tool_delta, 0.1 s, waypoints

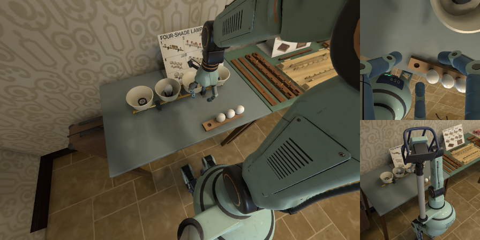R 104 441 373, -1 100 -1, 97 1 26, 63, tips 0 -40 146, 34 20 146, -34 20 146. Base. Head -22 62. Camera 625, 0 88 47, 100 0 0

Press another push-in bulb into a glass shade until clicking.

R470536516499500501499t500501500i501500500m500500500 B500500500 E502499
